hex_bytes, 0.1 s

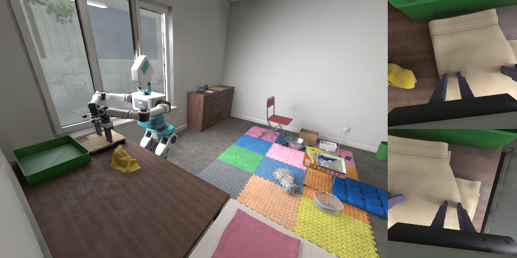R -813 660 1284, 0 100 0, -79 0 61, 30. L -673 660 1174, 0 100 0, -79 0 61, 30. Base. Camera 1478, 1 41 91, 100 -3 0

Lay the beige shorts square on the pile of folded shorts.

800801817800800800C3E800800812800800800C3F800800800
